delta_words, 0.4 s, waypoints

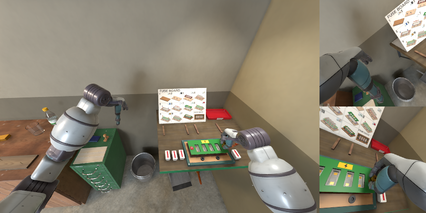R 416 608 394, 2 100 -2, 31 1 95, 14, tips 22 44 152, 33 78 154, 9 78 153. L -251 472 531, 0 100 0, -8 0 -100, 119, tips 21 13 152, 30 -130 154, 6 -130 154. Base. Camera 684, 0 60 80, 100 0 0

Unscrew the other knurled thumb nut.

R right 1 ccw 29 tipleft 1 close 14t502518494i499491497m500492497 L down 1 away 1 tipaway 0 B500500500
